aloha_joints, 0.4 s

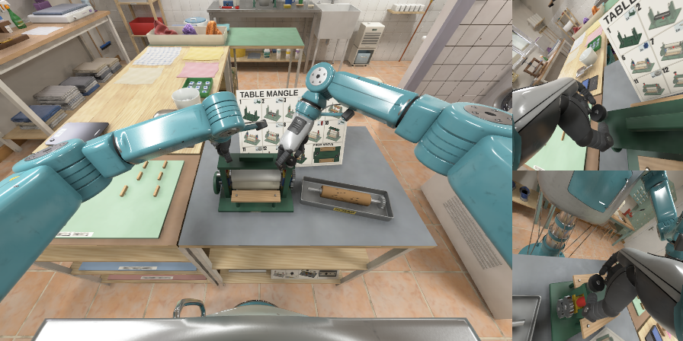R joints 86 20 -87 59 121 -91 -96, 482 -97 190, 0 0 -100, -70 71 1, 28, tips 16 17 107, 16 76 108, 6 43 74. L joints 73 20 -75 97 34 -106 94, 523 101 191, 0 0 -100, -87 -50 0, 28, tips 16 -17 107, 16 -76 108, 6 -44 74. Torso joints 402. Base. Head 0 50. Camera 116 0 594, 64 0 -77, 0 -100 0
[1.276, 0.347, -1.301, 1.700, 0.595, -1.855, 1.646, 0.29, 0.016, -0.017, 0.107, 0.016, -0.076, 0.108, 0.006, -0.044, 0.074, 1.499, 0.345, -1.515, 1.031, 2.104, -1.581, -1.679, 0.29, 0.016, 0.017, 0.107, 0.016, 0.076, 0.108, 0.006, 0.043, 0.074, 0.402, 0.000, 0.000, 0.000, -0.001, 0.874]

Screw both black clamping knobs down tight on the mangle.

[1.276, 0.347, -1.301, 1.700, 0.595, -1.855, 1.645, 0.20, 0.016, -0.022, 0.107, 0.017, -0.068, 0.108, 0.006, -0.044, 0.074, 1.499, 0.345, -1.515, 1.031, 2.104, -1.580, -1.679, 0.19, 0.017, 0.023, 0.107, 0.018, 0.067, 0.108, 0.006, 0.043, 0.075, 0.402, 0.000, 0.000, 0.000, -0.003, 0.874]
